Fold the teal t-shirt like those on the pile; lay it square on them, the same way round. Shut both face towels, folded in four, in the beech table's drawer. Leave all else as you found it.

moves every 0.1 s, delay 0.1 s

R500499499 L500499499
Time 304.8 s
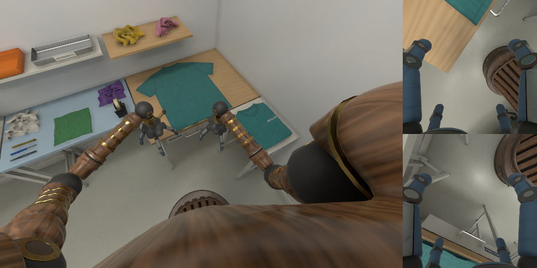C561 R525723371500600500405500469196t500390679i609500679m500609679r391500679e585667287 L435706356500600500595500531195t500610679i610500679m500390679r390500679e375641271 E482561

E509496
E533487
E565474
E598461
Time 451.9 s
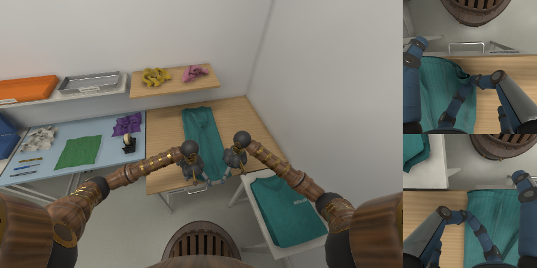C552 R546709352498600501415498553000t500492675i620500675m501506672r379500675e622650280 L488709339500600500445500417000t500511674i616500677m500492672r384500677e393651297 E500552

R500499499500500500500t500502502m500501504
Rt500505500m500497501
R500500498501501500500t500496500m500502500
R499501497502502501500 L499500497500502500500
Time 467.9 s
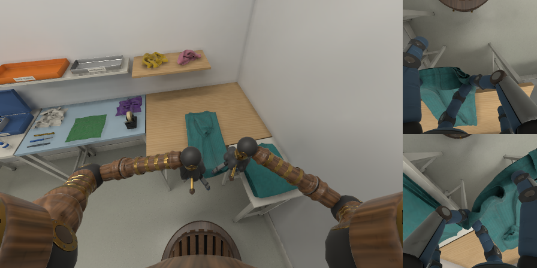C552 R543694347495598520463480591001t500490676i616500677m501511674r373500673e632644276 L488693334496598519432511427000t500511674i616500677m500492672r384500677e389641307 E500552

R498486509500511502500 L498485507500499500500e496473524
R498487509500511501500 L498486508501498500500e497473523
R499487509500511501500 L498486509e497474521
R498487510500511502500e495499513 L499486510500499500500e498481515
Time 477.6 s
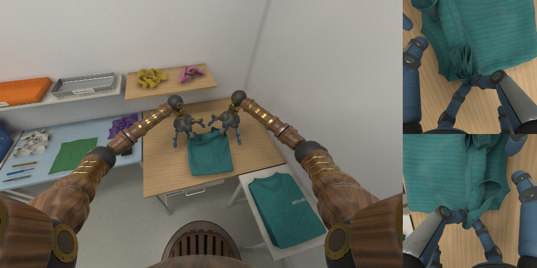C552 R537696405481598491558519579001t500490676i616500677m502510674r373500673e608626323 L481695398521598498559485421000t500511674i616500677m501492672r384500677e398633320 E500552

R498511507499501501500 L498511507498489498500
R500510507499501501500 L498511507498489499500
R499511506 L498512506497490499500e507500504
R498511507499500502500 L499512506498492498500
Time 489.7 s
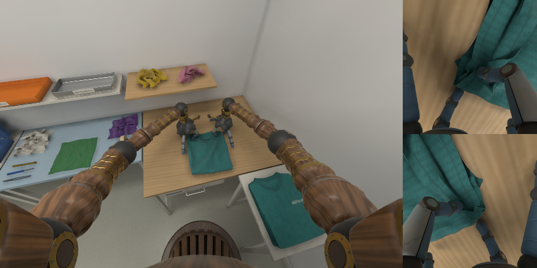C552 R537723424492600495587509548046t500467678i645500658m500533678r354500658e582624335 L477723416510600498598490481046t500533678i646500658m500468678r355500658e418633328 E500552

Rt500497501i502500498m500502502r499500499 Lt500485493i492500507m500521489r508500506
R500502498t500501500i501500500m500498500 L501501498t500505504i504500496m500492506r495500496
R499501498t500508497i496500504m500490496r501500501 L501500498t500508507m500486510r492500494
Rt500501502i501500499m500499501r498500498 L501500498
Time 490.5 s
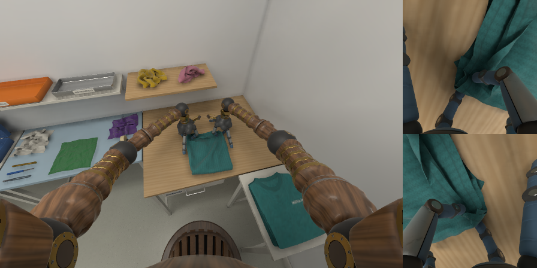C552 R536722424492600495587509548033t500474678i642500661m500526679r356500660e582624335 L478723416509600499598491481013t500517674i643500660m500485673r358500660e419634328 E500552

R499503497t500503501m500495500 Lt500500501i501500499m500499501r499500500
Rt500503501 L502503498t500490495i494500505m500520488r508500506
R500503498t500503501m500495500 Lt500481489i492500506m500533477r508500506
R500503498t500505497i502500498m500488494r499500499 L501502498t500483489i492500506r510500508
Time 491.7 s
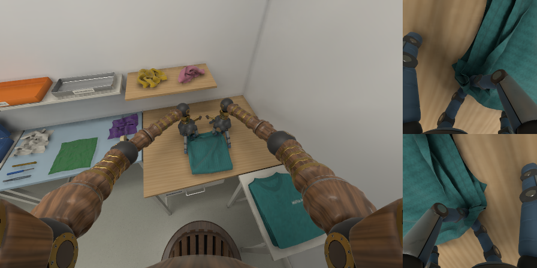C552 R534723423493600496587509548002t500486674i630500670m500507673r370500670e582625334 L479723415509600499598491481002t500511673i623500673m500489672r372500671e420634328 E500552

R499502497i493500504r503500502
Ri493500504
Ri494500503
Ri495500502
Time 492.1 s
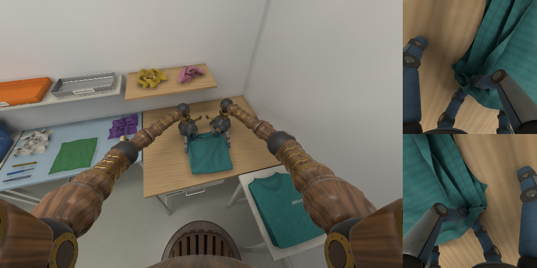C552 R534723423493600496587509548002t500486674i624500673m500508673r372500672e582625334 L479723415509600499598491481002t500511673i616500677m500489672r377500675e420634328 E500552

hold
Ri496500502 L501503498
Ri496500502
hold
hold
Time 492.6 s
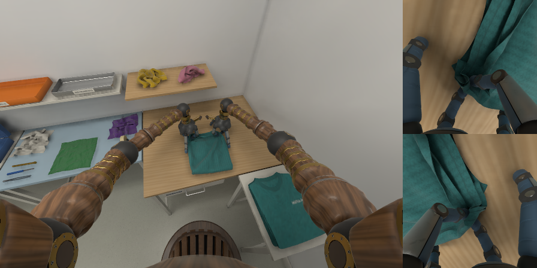C552 R534723423493600496587509548002t500486674i617500677m500508673r373500672e582625334 L480723415509600499598491481002t500511673i615500677m500489672r377500675e420634328 E500552

R500499498 L500500498
R500496498 L500496498
R500493498 L501493498
R500491497 L500491497
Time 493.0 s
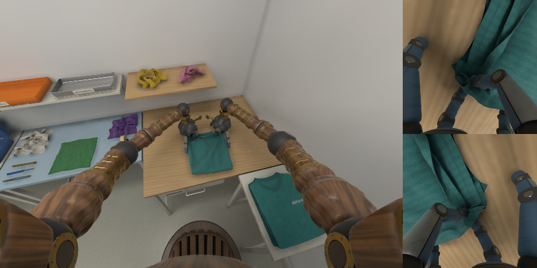C552 R534722423493600496587509548002t500486675i615500677m500507673r373500672e583625334 L480723415509600499598491481002t500511673i615500677m500489672r377500675e419634328 E500552

R501489497 L499489497
R501489498 L500489497
R501489498 L499489498
R501490498 L499490498
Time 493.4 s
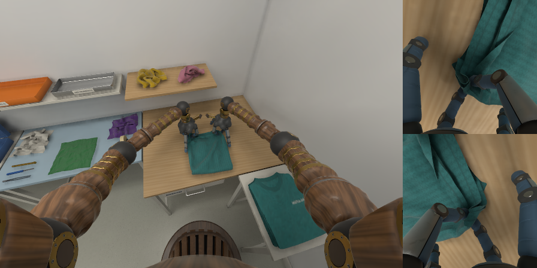C552 R534718422493600496587508548002t500486675i615500677m500507673r373500672e585625333 L480719414509600499598491481002t500511673i615500677m500489672r377500675e418634327 E500552

R501491499 L499491499
R500493499 L500492499
R500496498
L500498498
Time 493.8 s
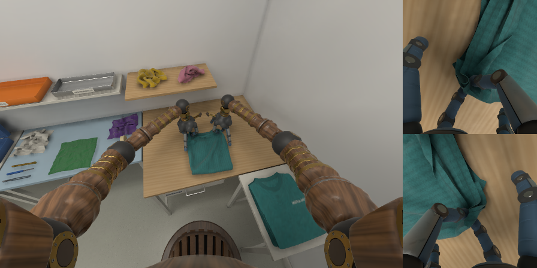C552 R534715422493600496587508548002t500486675i615500677m500507673r373500672e587624333 L479715414509600499598491481002t500511673i615500677m500489672r377500675e416633327 E500552

hold
hold
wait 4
R501496497 L500496497500503501500
R501493495501500499500 L500493495500505502500
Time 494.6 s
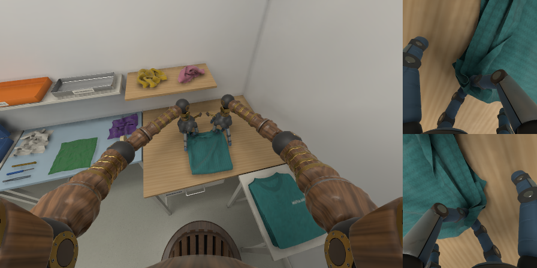C552 R534715422493600496587509548002t500486675i615500677m500507673r373500672e587624333 L479715414509600498598491481002t500511673i615500677m500489672r377500675e416633327 E500552

R501491493 L500492494501507502500
R501491492501499499500 L501491493501507501500e497495503
R501490492501498498500 L501490492500508501500
R501490492 L500490492500509502500
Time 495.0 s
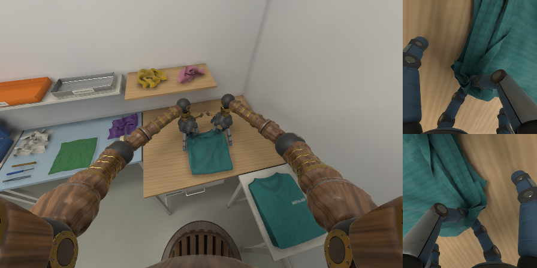C552 R535711420494600497587507549002t500486675i615500677m500507673r373500672e591625331 L480712412507600499596493472002t500511673i615500677m500489672r377500675e414633327 E500552

R500490492501499498500e504496501 L501490492501509502500
R501489492501499498500e505495501 L502489492501508502500
R502489492501499498500 L501489492500508502500
R501490492 L500490492500509502500
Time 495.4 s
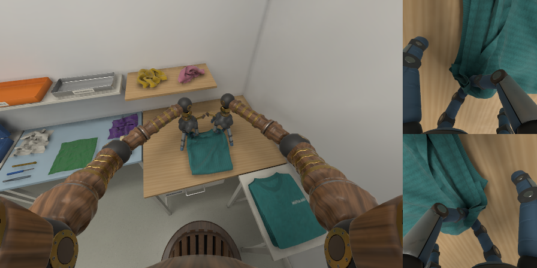C552 R536707417497600499586503550002t500486675i615500677m500507673r373500672e595625330 L480708409504600499591497459002t500511673i615500677m499489672r377500675e412632327 E500552

R501490493500499499500 L500490493500508502500
R501491493501498498500 L500491493500507502500
R500492494 L501492494500507501500
R500493494 L501493494500506501500
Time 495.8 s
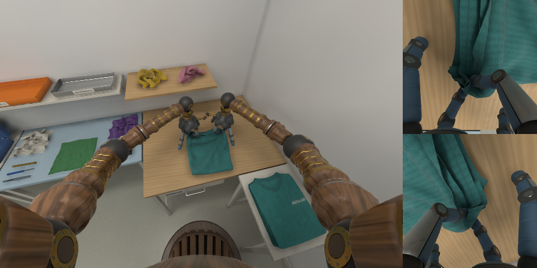C552 R536703414499600500585501552002t500486675i615500677m500507673r373500672e598625329 L480704406501600500586499448002t500511673i615500677m499489672r377500675e411630328 E500552

hold
R501498498 L500498498
R500499499
hold
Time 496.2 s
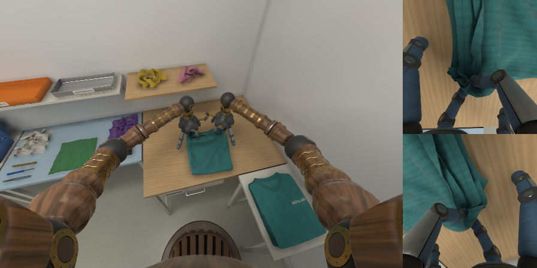C552 R536702413500600500585500552002t500486675i615500677m500507673r373500672e599625328 L481702405500600500583500444002t500511673i615500677m499489672r377500675e410630328 E500552

hold
hold
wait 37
R501497496 L500497496501504500500
R501495493 L501495493501508500500
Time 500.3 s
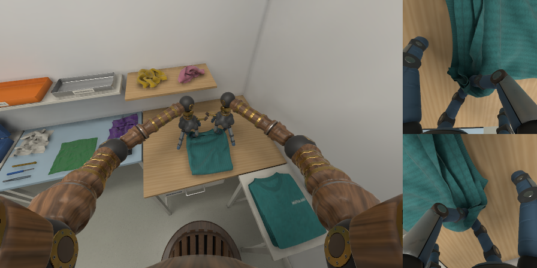C552 R536702413500600500585500552002t500486675i615500677m500507673r373500672e599625328 L481702405500600500583500444002t500511673i615500677m499489672r377500675e410630328 E500552

R501494491 L501494492500510500500e496495503
R501494491500499499500 L501493492500511500500
R501494491 L501493492500511500500
R501493491 L501493491500511500500
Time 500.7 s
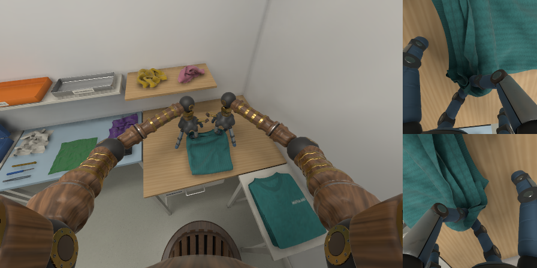C552 R537699409500600500585500553002t500486675i615500677m500507673r373500672e601626327 L481699402500600501573501431002t500511673i615500677m499489672r377500675e407629328 E500552

R501493490e505497499 L501493490499512500500
R502492490 L501492489499513500500
R503492490 L501492489500514500500
R502493489 L501493489500514500500
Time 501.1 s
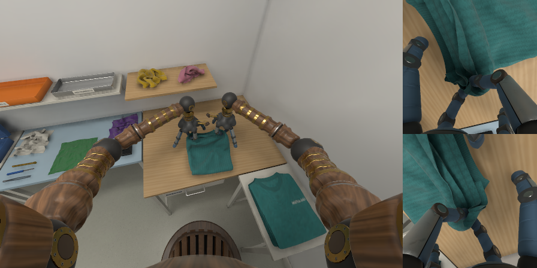C552 R538697406500600501585499553002t500486675i615500677m500507673r373500672e604626325 L482697398500600500558500419002t500511673i615500677m499489672r377500675e405628327 E500552

R501493489 L502493489500514500500e496493503
R501492489 L501492489500514500500
R502492488 L501492489499515500500
R502493488 L501492489499515500500m502524482
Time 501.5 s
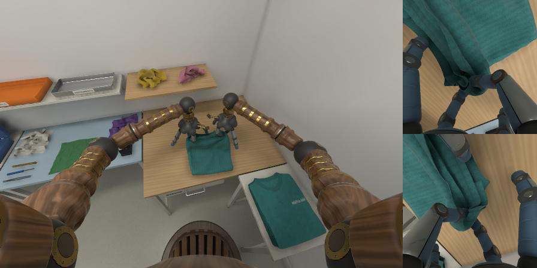C552 R538694401500600501585500553002t500486675i615500677m500507673r373500672e607627323 L483694393500600501539501408002t500511673i615500677m498490672r377500675e401626327 E500552

R502493489499498500500 L502492489500515500500
R502492489 L502493488500515500500
R502492489500498500500 L501493488500515500500t500484489e496493504
R502493489500498500500 L501493489500515500500e496492504
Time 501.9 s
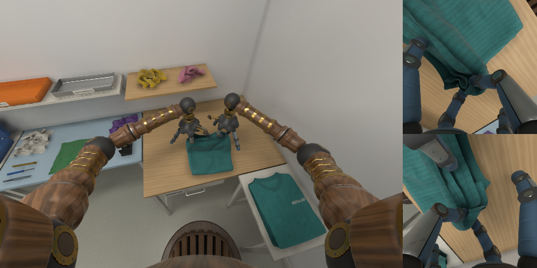C552 R539691397500600500584500555002t500486675i615500677m500507673r373500672e610628320 L484691389500600501516501401002t500511673i615500677m498490672r377500675e399625327 E500552

R502493489500497499500 L501493490499514500500e497493504
R501493489 L502493489499514500500e498494503
R502494490499498500500 L501493490500513500500e498494503
R502494491499498500500 L501493490500513500500
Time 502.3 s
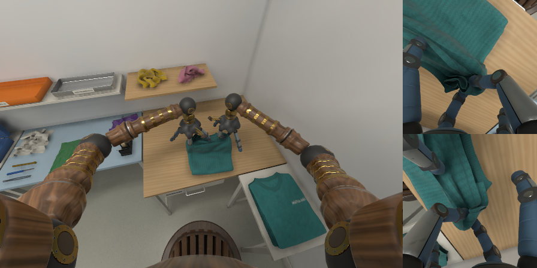C552 R540688392501600500582499558002t500486675i615500677m500507673r373500672e613628318 L485688384501600500494500400002t500511673i615500677m498490672r377500675e396622328 E500552

R502494491500498500500 L501495491500513500500
R501494491500498500500 L501495491500512500500
R502495491e504497500 L501495491499511500500
R501495492500498500500 L501495492499510500500
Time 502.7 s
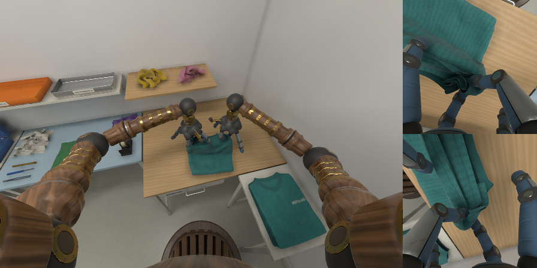C552 R540686389500600500580500560002t500486675i615500677m500507673r373500672e615628317 L485686381501600501476501403001t500511673i615500677m498490672r377500675e394620328 E500552

R501495493 L501495493500510501500
R501496493 L500496493500509501500
R501497495500499499500 L500497495500505500500
hold
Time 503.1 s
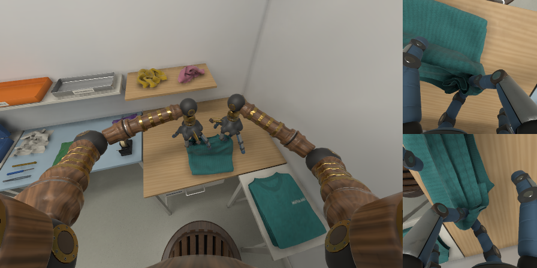C552 R541684386500600500579500561002t500486675i615500677m500507673r373500672e617628315 L486684378500600500463500407001t500511673i615500677m497490672r377500675e394618329 E500552

hold
hold
R500498499 L499498499
R500494499e498494502 L499494499e501492502
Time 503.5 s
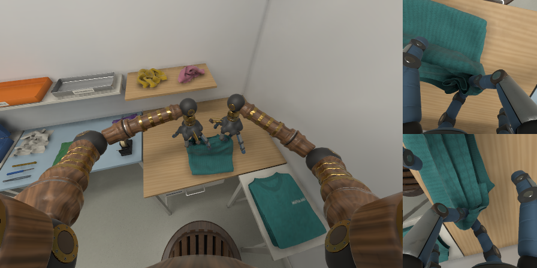C552 R541684386501600500578499562002t500486675i615500677m500507673r373500672e617628315 L486684378500600500462500407001t500511673i615500677m497490672r377500675e393618329 E500552

R500488499e498488502 L500488499e501486502
R500483499500500500500e498482502 L500483499e502482501
R500479499e498479502 L499479498e502480501
R500474499e499477503 L499475498e501477502
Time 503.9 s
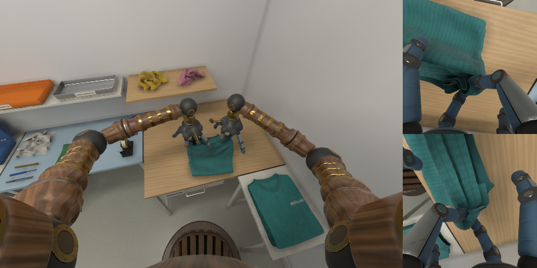C552 R541684386501600500579499562002t500486675i615500677m500507673r373500672e617629315 L486684378500600500462500407001t500511673i615500677m497490672r377500675e393619329 E500552

R500474499e499478503 L499474499e501478502
R500477499e498479503 L500477499e502480502
R500480499e498480502 L500480499e502481501
R500480499e498480502 L499481499e502480501
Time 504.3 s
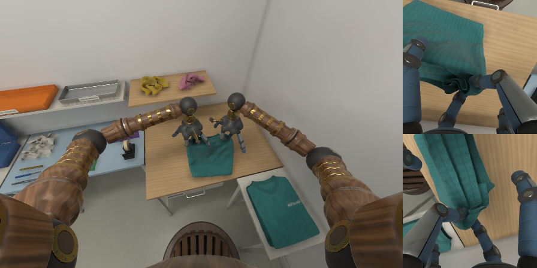C552 R541682386500600500579499562002t500486675i615500677m500507673r373500672e617628316 L486682378501600500462500407001t500511673i615500677m497490672r377500675e393618330 E500552

R500479499e498479502 L499479499e502479501
R500478498e498478502 L499478499e502479501
R500478498e498478502 L500478499e502479501
R500479499e498478502 L499480499e502479501
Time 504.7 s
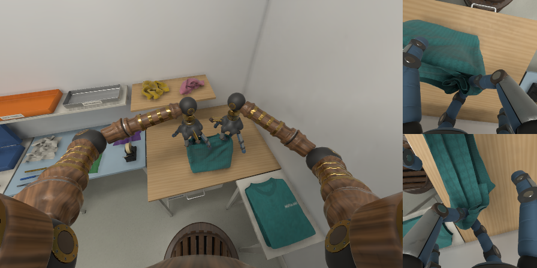C552 R541683386501600500579499562002t500486675i615500677m500507673r373500672e617628316 L486683378500600500462500407001t500511673i615500677m497490672r377500675e393618329 E500552

R500478499e498478503 L499478499e502478501
R500478499e498478503 L499478499e502479501
R499479499e498478502 L500479498e502479501
R499479499e498478502 L500479498e502478501
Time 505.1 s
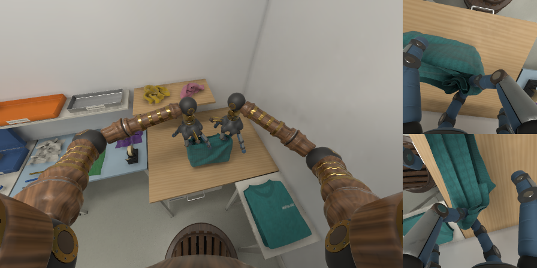C552 R541683386501600500579499562002t500486675i615500677m500507673r373500672e617628316 L486683378500600500462500407001t500511673i615500677m497490672r377500675e393618329 E500552

R500478498e498478502 L500477499e502478502
R500478498e499478502 L499478499e502479501
R500478499e498478502 L499479498e502479501
R500480499e498478502 L499481498e502479501
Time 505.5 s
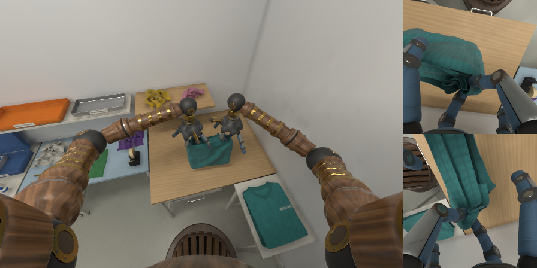C552 R541683386500600500579499562002t500486675i615500677m500507673r373500672e617628315 L486683378500600500462500407001t500511673i615500677m497490672r377500675e393618329 E500552

R500485499e498481501 L500485499e502482501
R500491499e498488501 L499491499e502489501
hold
hold
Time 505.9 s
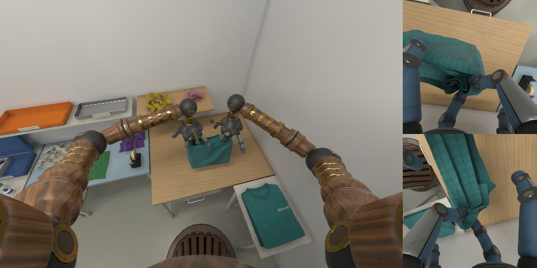C552 R541685386500600500579500562002t500486675i615500677m500507673r373500672e617628315 L486685378500600500462500407001t500511673i615500677m497490672r377500675e393618329 E500552

hold
hold
hold
hold
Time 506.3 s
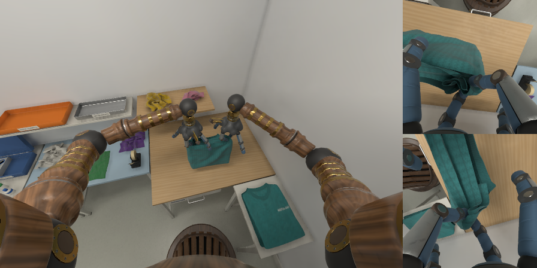C552 R541684386500600500579500562002t500486675i615500677m500507673r373500672e617628315 L486684378500600500462500407001t500511673i615500677m497490672r377500675e393618329 E500552

hold
hold
hold
hold
hold
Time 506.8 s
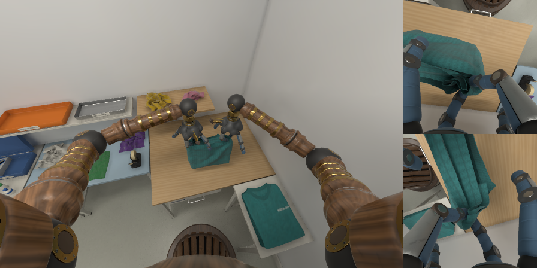C552 R541684386500600500579500562002t500486675i615500677m500507673r373500672e617628315 L486684378500600500462500407001t500511673i615500677m497490672r377500675e393618329 E500552

hold
R501499496500501500500 L500498500500504500500
R501498494500502501500 L501498501500508501500
R501498493 L501499502500509501500
